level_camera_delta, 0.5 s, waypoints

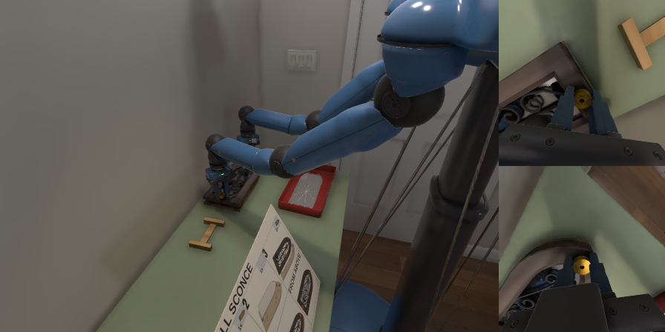R -30 707 1212, 0 100 0, 88 0 47, 25. L -137 705 938, 0 100 0, -89 0 -46, 25. Base. Camera 766, -2 53 85, 100 4 0

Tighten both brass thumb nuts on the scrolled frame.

R500500500500508500496 L500500500500507500495 B500500500
